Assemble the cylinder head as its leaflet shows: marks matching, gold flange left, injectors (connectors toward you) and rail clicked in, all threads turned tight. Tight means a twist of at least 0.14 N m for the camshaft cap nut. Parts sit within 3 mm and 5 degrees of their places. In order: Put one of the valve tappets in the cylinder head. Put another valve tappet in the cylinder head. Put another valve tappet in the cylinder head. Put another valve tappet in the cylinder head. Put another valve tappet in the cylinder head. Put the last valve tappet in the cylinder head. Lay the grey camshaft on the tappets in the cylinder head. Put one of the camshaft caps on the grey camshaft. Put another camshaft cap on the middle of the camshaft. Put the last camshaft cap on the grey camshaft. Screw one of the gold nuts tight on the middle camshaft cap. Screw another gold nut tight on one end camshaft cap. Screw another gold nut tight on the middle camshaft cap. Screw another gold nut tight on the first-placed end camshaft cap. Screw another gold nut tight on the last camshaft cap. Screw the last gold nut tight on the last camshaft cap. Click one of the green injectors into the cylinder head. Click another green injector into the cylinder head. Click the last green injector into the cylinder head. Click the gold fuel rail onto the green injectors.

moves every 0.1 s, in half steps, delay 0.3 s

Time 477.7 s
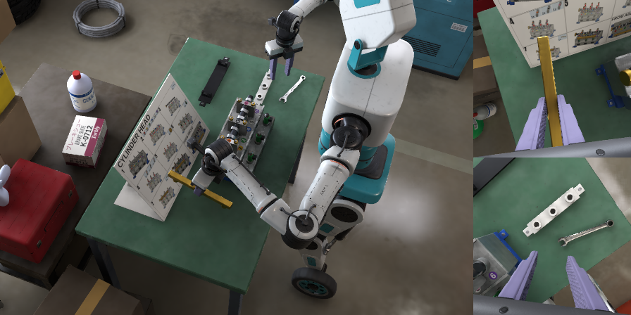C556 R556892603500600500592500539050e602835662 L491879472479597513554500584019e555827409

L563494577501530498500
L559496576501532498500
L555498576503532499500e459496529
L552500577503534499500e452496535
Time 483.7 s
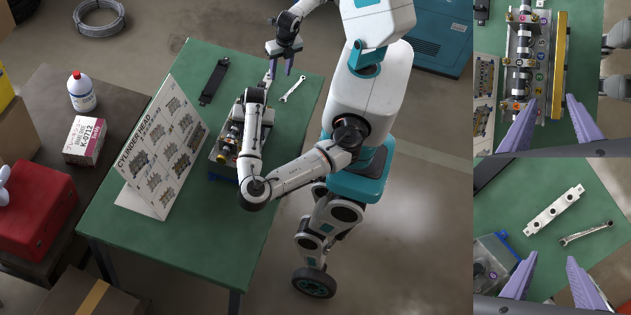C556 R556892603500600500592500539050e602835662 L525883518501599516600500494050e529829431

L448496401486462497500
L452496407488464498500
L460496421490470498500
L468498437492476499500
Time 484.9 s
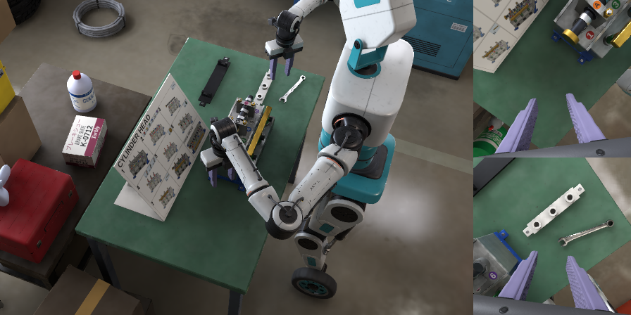C556 R556892603500600500592500539050e602835661 L504880478500600500588500547050e545827416

hold
hold
hold
hold
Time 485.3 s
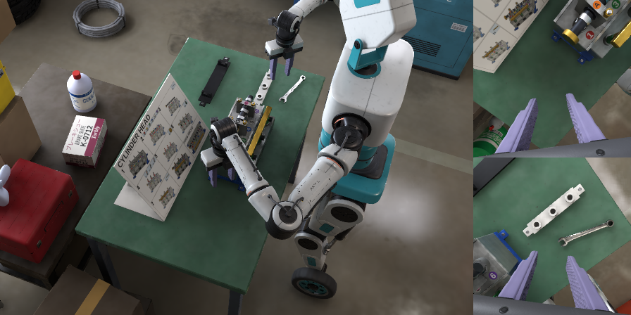C556 R556892603500600500592500539050e602835661 L504880478500600500588500547050e545827416

hold
hold
hold
hold
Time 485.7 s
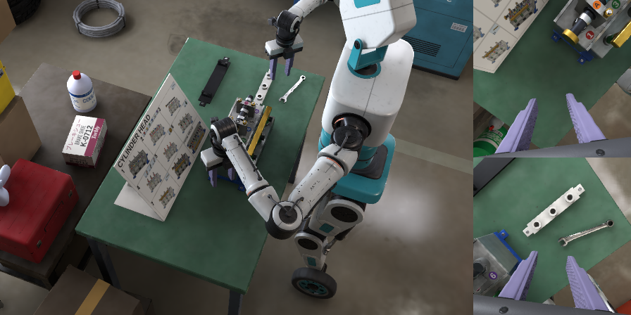C556 R556892603500600500592500539050e602835661 L504880478500600500588500547050e544827416

done
